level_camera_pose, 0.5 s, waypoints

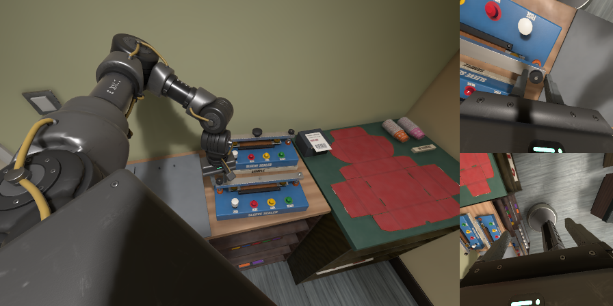R 427 228 -16, 0 100 0, 23 0 -97, 110. L -40 619 409, 0 100 0, -96 0 -28, 33. Head 40 49. Camera 1593, 0 75 66, 100 0 0
R607557246500600500523500403110 L490655352500600500404500472033 E500500

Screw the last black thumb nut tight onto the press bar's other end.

L489650352500600500404500472033
